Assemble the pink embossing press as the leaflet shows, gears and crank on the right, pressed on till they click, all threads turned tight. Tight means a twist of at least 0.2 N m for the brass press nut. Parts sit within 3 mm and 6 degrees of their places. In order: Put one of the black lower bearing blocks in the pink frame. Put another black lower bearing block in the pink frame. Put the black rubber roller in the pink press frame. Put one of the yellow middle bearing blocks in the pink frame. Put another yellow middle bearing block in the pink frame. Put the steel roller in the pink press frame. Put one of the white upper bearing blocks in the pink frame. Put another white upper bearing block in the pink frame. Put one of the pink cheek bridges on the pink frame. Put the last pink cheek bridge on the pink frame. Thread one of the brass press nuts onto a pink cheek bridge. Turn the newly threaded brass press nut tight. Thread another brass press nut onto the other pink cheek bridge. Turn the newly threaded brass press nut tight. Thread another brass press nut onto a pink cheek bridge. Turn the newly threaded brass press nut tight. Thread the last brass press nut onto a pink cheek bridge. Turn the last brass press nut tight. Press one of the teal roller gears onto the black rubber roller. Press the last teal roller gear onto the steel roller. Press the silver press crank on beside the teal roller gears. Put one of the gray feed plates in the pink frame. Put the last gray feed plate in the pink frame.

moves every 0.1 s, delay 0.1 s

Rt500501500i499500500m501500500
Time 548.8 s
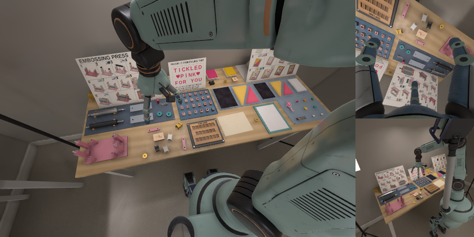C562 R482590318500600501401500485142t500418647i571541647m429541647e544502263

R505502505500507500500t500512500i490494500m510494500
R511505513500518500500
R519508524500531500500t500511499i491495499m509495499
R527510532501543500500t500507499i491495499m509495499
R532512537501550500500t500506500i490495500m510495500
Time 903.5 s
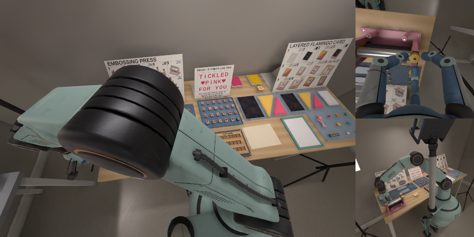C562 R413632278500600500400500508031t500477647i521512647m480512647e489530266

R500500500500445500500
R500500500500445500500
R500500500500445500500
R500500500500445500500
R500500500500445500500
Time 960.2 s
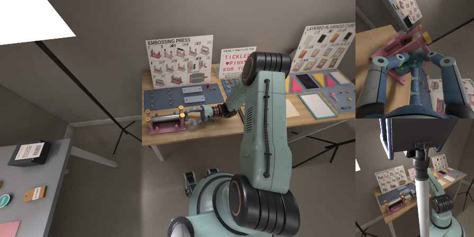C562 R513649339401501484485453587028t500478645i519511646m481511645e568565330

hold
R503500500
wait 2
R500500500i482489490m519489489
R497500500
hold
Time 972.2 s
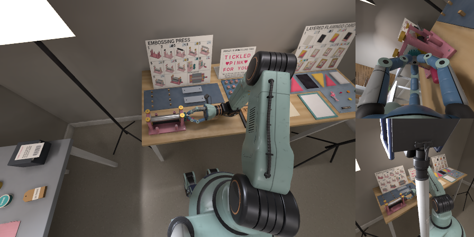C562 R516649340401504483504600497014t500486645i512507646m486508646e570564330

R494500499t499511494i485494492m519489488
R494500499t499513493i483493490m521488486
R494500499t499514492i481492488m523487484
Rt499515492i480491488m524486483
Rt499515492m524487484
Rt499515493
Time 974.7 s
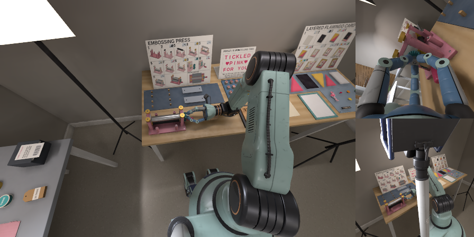C562 R516649340401504483504600497013t500487645i512506645m486508645e569564330

Rt499510495
Rt499512494i483494491m522487485
Rt499510495i486495493m518489489
Rt500503499i495498498m506496497
Rt500499500i501501500m499501500
Rt500497500i503502500m497502500
Rt500495500i504503500m496502500
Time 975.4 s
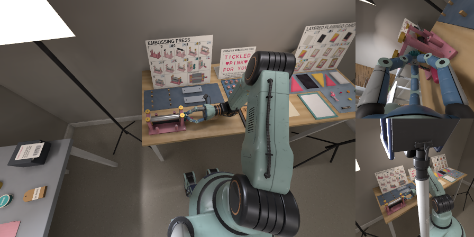C562 R515649341401504483504600497016t500485646i513507646m485509646e569564330

Rt500491500i508505500m493504500
Rt500492501i507504501m495503501
hold
hold
hold
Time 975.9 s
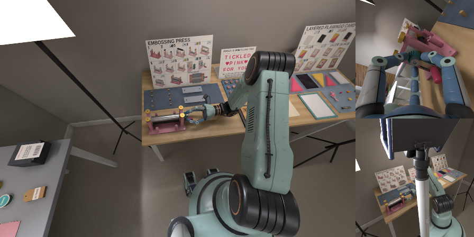C562 R515649340401504483504600497033t500475646i521512646m478513647e569564330

R510500501t500488500i511506500m490506500
R520500502t500476500i521512500m479512500
R526497503t500466500i530517500m471517500
R526493505501500499500t500463500i534519500m467519500
R517486507507498495500t500465499i533519499m468518499
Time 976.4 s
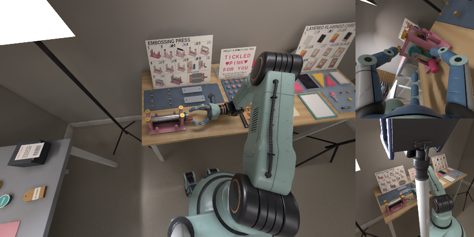C562 R525648342401504483505600497099t500441647i549528648m451529648e576563328

R506481509513497490500t500476499i522513499
R501485512520495485500
R501492515524492482500t500496500
R501495517525490481500
R501496517525488480500t500501500
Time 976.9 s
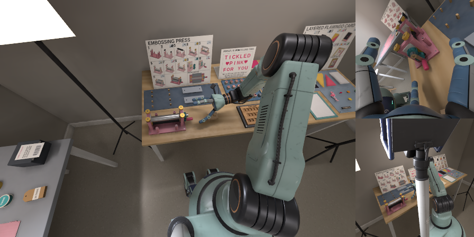C562 R527642349409537480528589535142t500417646i571541647m430541646e570544320

R501496516524486480500t500501500
R501496516523484480500
R501496517522482480500
R500496517520481480500
R499497516519479480500
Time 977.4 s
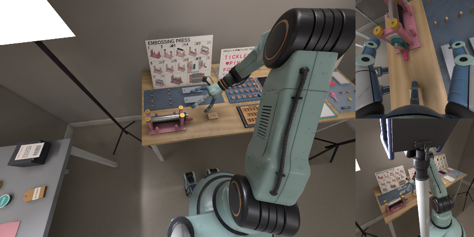C562 R528641358436574480536552578142t500418646i571541647m430541646e560531312

R499497516517478480500
R500497516514477480500
R500497517513476480500
R499500516511476481500
R499503515509476481500
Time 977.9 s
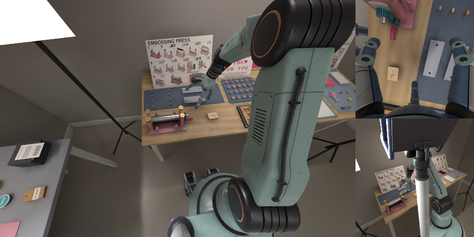C562 R529641367476596485508518598142t500418646i571541647m430541646e549527309

R499509512506480483500
R499517510504483486500
R500529507502488490500
R500537504501494494500
R500535501
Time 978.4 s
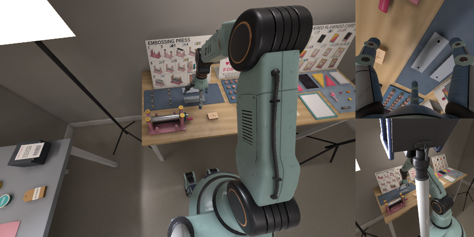C562 R530653372501599488485512598142t500418646i571541647m430541646e541535314

R500526499501499500500
R500514499
hold
R500500500
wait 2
Rt500496498i504502498m495503498
Rt500486492i512507493m487508493
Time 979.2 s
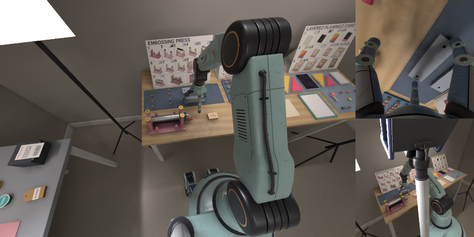C562 R530660372502599489484511598142t500418646i571541647m429541646e541538317

Rt500478485i520511486m480512486
Rt500478483i520512484m480512484
Ri514508488m486508488
hold
Rt500498498i503502497
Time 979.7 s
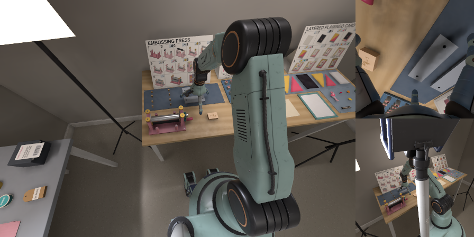C562 R530660372502599489484511598142t500392628i593554631m406554630e541538317

hold
R500501499t500505505i496498503m504497503
R500506498
R499510497500501500500t500505504i496497503m504497503
R499511498t500506505i496497503m505498503
R500510499i496497502m505498503
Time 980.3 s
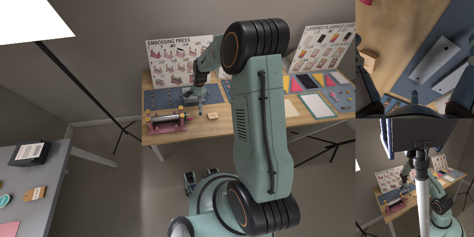C562 R529663371501599489485511598142t500397632i591552632m409552632e540540318

R500507499i496498503m504498503
R500504499t500503502
Rt500501500
hold
hold
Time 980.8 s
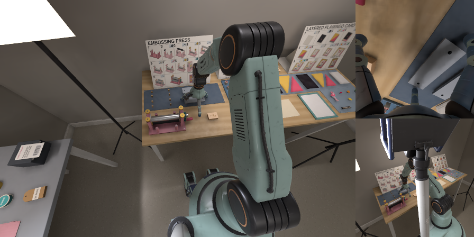C562 R529665371501599489485511598142t500401635i586550636m414550636e540541319

hold
Ri498499503m502499503
Ri493496505m507496505
hold
Ri493496504m507496504
Ri493496504m507496504
Ri493496504m507496504
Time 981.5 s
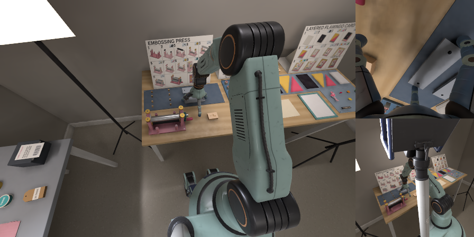C562 R529665371501599489485511598142t500402635i578545641m422545641e540541319

Ri493496504m507496504
Ri493496504m507496504
R500501500i493497503m507497503
Ri493498503
hold
Rm507499503
R500500500
R500498500
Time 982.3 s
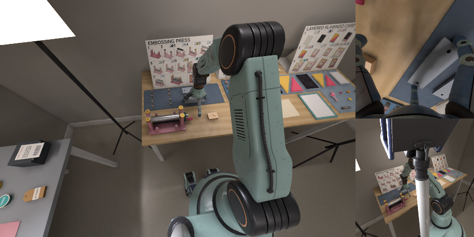C562 R529665371501599489485511598142t500402635i577542643m423543643e540541319

R500495500
R500493500
R500493500
R500496500
hold
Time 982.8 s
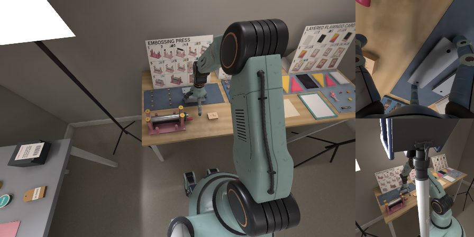C562 R529663371501599489485511598142t500402635i577542643m424543643e540539318

hold
R500493500
R500483500
R500470500
R498460500500498500500
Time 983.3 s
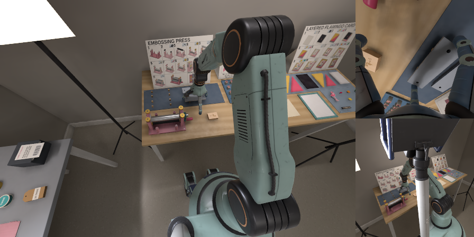C562 R530656371501599489485511598142t500402635i577542643m424543643e541535315

R493459501500489501500
R488465501501479502500
R482476501502469503500
R476483500502459504500
R473488501502453504500
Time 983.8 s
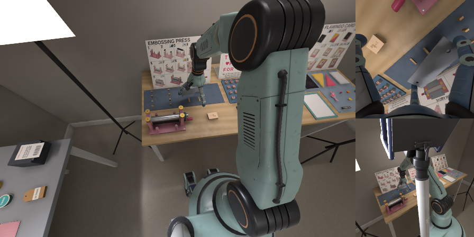C562 R522639371502600492442507581142t500401635i577542643m424543643e539527307

R471490501503451503500
R471492501503451503500
R471492500503450502500
R471492500503450502500
R471491501504450501500
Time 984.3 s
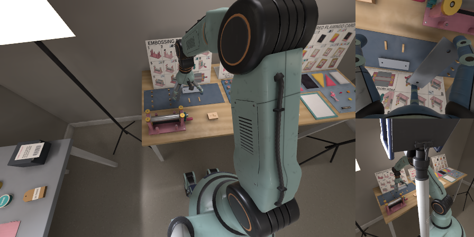C562 R506634371501600499400501502142t500401635i577542643m424543643e533526304

R471491501504449500500
R471492500503450499500
R472492500503451499500
R472492501503450498500
R472492501504451497500
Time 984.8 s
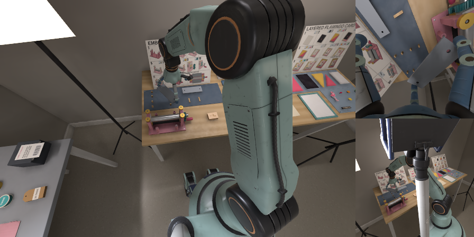C562 R490629371501600507441506419142t500401635i577542643m424543643e527525301

R472495499504453497500
R475499496503457497500
R481506492502464496500
R488518486502475497500
R494528481502484499500
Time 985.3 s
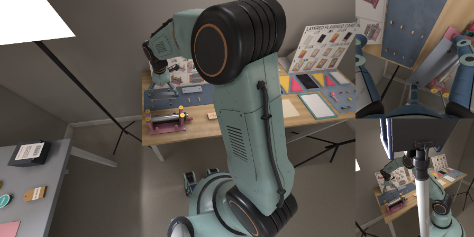C562 R479632368501599513510513401142t500401635i577542643m424543643e522526299

R500535477
R503537476500498500500
R503530482
R502520488
R502512492
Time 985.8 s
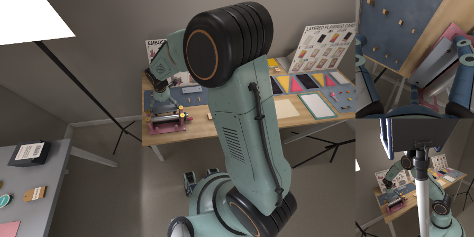C562 R479648358500599514517514402142t500401635i577542643m424543643e519528300

R501506495
hold
hold
hold
R500502500
R499505500499500501500
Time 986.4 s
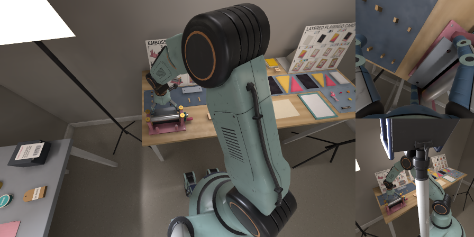C562 R479650357500599514516514402142t500401635i577542643m424543643e519528300

R499506500
R500506500
hold
hold
hold
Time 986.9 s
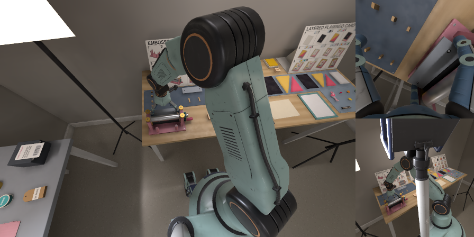C562 R479653356499599513516513402142t500401635i577542643m424543643e518529301

Ri507504496m493504496
hold
Ri507504496m493504496
Ri504502497m493504496
Ri501500499m494504496
R499500499i499500500
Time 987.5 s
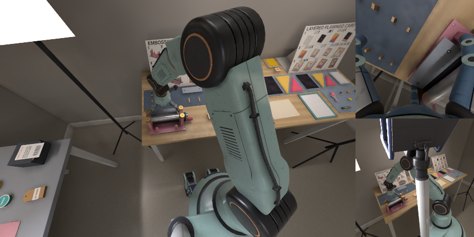C562 R479653357499599513516513402142t500401635i583546639m422544642e518529301

Rm495504496
hold
Rm494505496
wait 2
R498491505i503503496m491507492
R497480510500501500500m490508490
R497469512500504500500i503503497m493505493
R496465512499510501500m499501498
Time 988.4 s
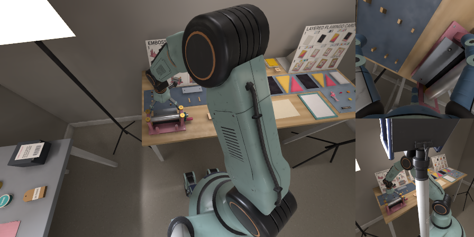C562 R479645360499599513514513402142t500401635i585549636m413551634e520527300

R492475512498526503500m501499501
R490489512497541504500
R488497512496548504500
R488498512496549504500
R488498512496550503500
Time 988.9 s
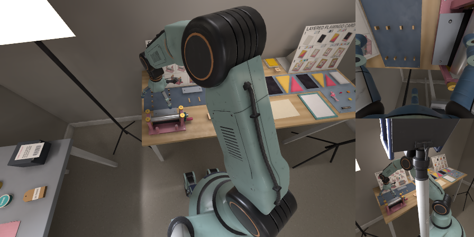C562 R473638366500600507444506417142t500401635i586549636m414550635e518531302

R488497512497550502500
R487498512497550501500
R488498512497549501500
R488498512497550500500
R488497512497550499500
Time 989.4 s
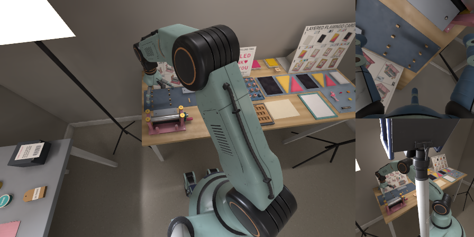C562 R466636372501600500400501497142t500401635i586549636m414550635e513540308

R487497513497550499500
R488498513497550498500
R488498512497550497500
R489498512497548497500
R494500512498545497500
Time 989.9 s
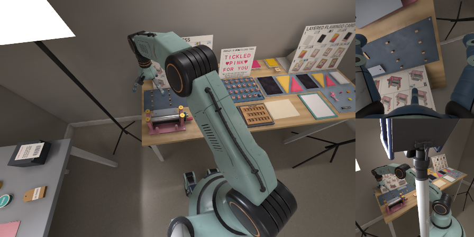C562 R460634379502600492439507579142t500401635i586549636m414550635e508554314

R502503511498539496500
R513506510498530497500
R525510509499521498500
R538513508500510499500
R547517507
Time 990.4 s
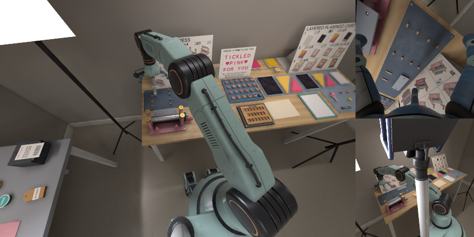C562 R470639384502599489484511598142t500401635i586549636m414550635e512558319

R550518507500500500500
R550518507
R550518507
R551518506
R551518507
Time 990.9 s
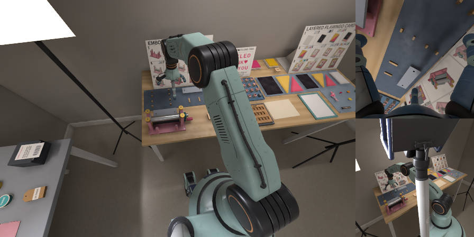C562 R497649388501599489484511598142t500401635i586549636m414550635e525552322

R551518507
R551519507
R548517506
R538514505
R526509504
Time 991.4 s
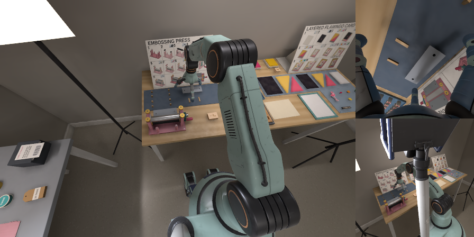C562 R523658392501599488484512598142t500401635i586549636m414550635e537554326

R513505502
hold
hold
hold
hold
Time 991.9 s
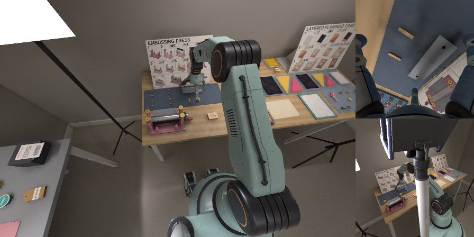C562 R526659393502599489484511598142t500401635i586549636m414550635e539554326

R500505499
R501511497500501500500
R501512497
R501510498
R500507499
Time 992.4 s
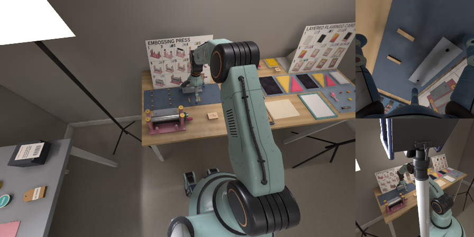C562 R526664392502599489485512598142t500401635i586549636m414550635e539556327

R500504499
hold
R500501500
hold
R500500500
Ri498499502m502499502
Ri493496504m507496504
Ri493496504m507496504
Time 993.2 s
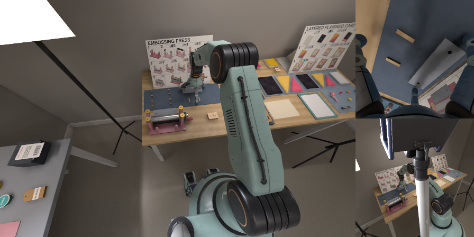C562 R526665392502599489485511598142t500401635i585549636m415549636e539556327

Ri493496504m507496504
Ri493496504m507496504
Ri493496504m507496504
Ri493496503m507496503
Ri492497503m507496503
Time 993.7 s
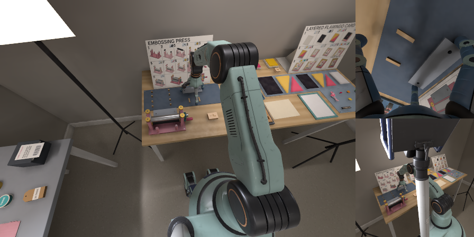C562 R526665392502599489485511598142t500402635i577543641m423544641e539556327

Rm507497503
Ri493499503
Rm507499503
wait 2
R500493500
R500484500
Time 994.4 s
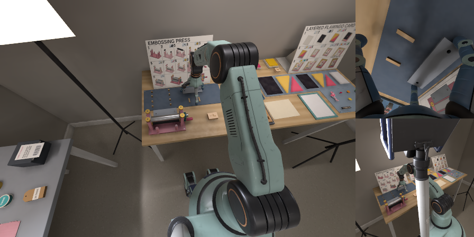C562 R526664391502599489485511598142t500402635i576542642m424542642e539555327

R500470500
R500458500
R499452499
R497451496
R493460486
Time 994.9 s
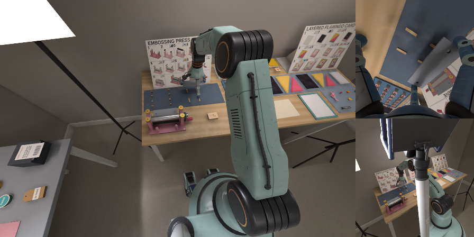C562 R526642391502599489485511598142t500401635i576542642m424542642e540543320

R489471475
R485481463
R482489455
R480493451
R479494450499499500500
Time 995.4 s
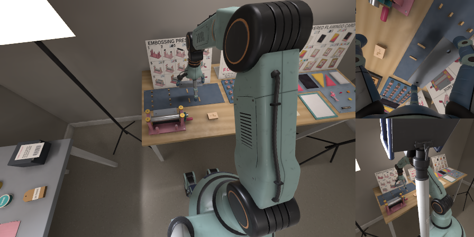C562 R518633370502599489485511598142t500401635i576542642m424542642e538526306

R479495451
R479495451
R479495450
R480494450
R480494451499500501500
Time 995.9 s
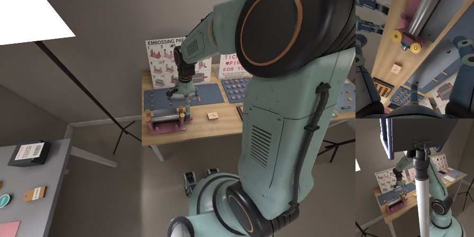C562 R507630343502599489484511598142t500401635i576542642m424542642e536514289

R479495451
R479495451
R479494451
R479494450498500500500
R479496452
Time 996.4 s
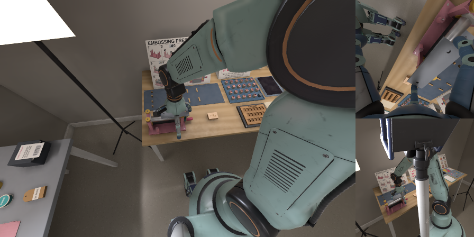C562 R496627315502599489484512598142t500401635i576542642m424542642e537507275

R481501460
R483508471499499501500
R487521490
R491532507
R494537519
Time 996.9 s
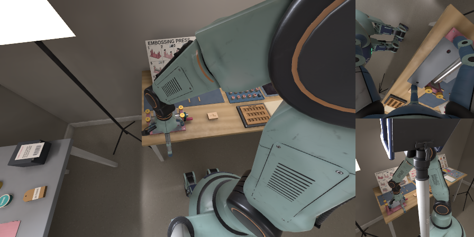C562 R488635305501599488483513598142t500401635i576542642m424542642e531509276

R496537522
R497529519
R498520513
R499511507
R500506504
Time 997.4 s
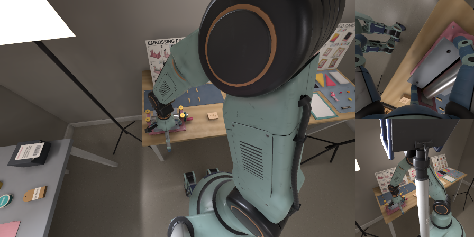C562 R486649313501599487483513598142t500401635i576542642m424542642e523517287

R500503502
hold
hold
hold
R499503500501501500500
R499506501502501500500
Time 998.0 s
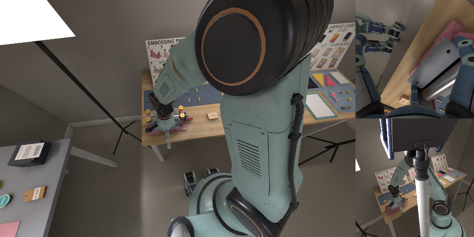C562 R486650313501599488484512598142t500401635i576542642m424542642e522518288

R499507501
R500507500
hold
hold
R500500500
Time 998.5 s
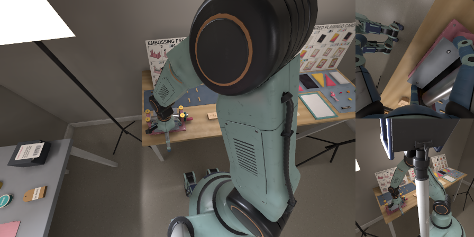C562 R486653314501599489484511598142t500401635i576542642m424542642e521519289

hold
Ri506504496m495503497
Ri507504496m493504496
Ri507504496m493504496
Rm494504496
Rm494504496
Rm493504496
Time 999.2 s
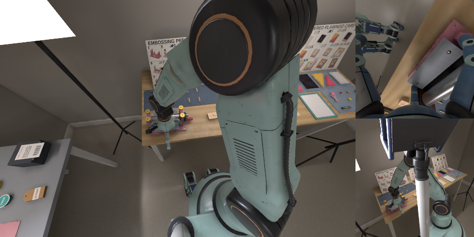C562 R486653314501599489484511598142t500401635i582547639m420544640e521519289

hold
Ri500501500
hold
Ri499501501
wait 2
R502493497i500499500m499501500
R502484492i501500499m500501500
R502472489t500498498i504502497m499501498
R501462490t500490492i514509490m487508491
R501456494500500499500t500490492i513508490m486509490
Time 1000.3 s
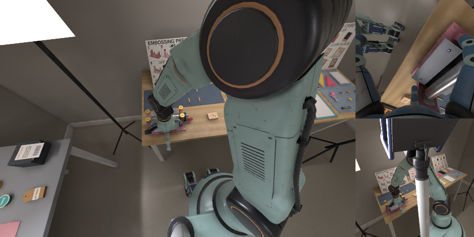C562 R487644310501599489484511598142t500400634i584547638m418546639e527512281

R500454498
R500453500m496503496
R499453500
R499454500
R499457501
